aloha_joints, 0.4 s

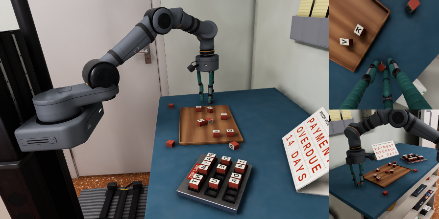R joints -25 -7 51 64 -21 77 -64, 601 317 24, -1 0 -100, -96 28 1, 34. Torso joints 697. Base. Camera 457 -711 424, -6 92 -39, 100 2 -9
[-0.433, -0.124, 0.897, 1.108, -0.371, 1.345, -1.117, 0.26, 0.697, 0.000, 0.000, 0.000]

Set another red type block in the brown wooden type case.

[-0.432, -0.126, 0.898, 1.118, -0.366, 1.332, -1.112, 0.00, 0.697, 0.000, 0.000, 0.000]
